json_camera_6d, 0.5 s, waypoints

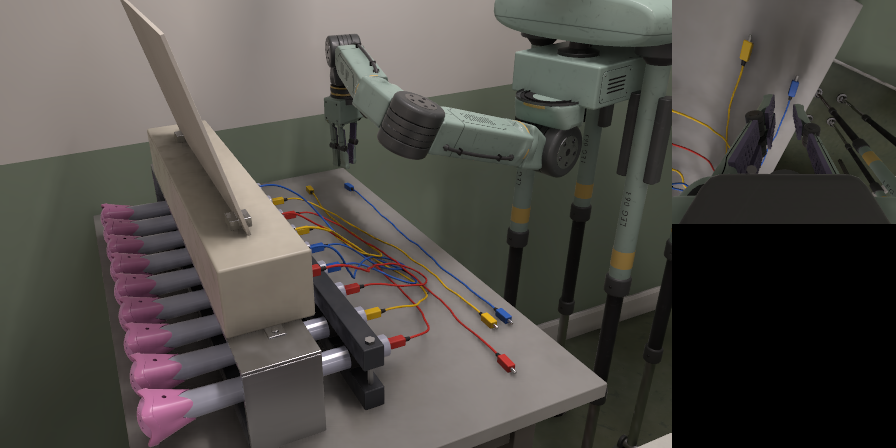R 24 -155 1446, 3 89 45, 72 -33 61, 23. Base. Camera 600, -4 -89 -45
{"arm": {"position": [0.024, -0.155, 1.446], "rotation": [-0.694, -0.301, 0.655, 0.720, -0.333, 0.610], "gripper": 0.023}, "base": [0.000, 0.000, 0.000]}

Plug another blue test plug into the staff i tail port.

{"arm": {"position": [0.036, -0.136, 1.468], "rotation": [-0.511, -0.365, 0.779, 0.859, -0.258, 0.442], "gripper": 0.023}, "base": [-0.001, 0.000, 0.000]}
